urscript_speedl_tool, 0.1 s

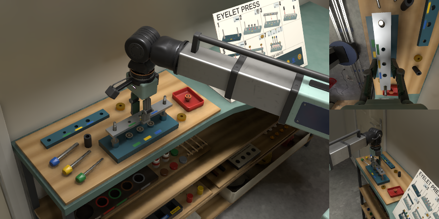R -17 736 813, 0 100 0, -66 0 75, 34. Camera 842, 5 66 75, 100 -7 0

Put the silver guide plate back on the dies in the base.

speedl(in_tool([0.000, -0.001, 0.061, 0.00, 0.00, 0.00]), a=5)
rq_move(192)
